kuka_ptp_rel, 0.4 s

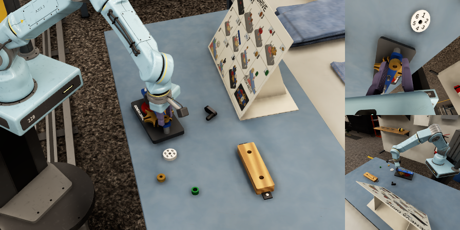R joints -29 52 -39 83 17 68 142, 648 72 77, 0 0 -100, 2 -100 0, 31. Torso joints 536. Camera 1344 -785 1064, -46 60 -66, 83 56 -7

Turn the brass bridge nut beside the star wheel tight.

PTP_REL {A1 7.35, A2 -1.81, A3 13.65, A4 -3.43, A5 -11.78, A6 -2.42, A7 -39.69}
GRIP(30.7)
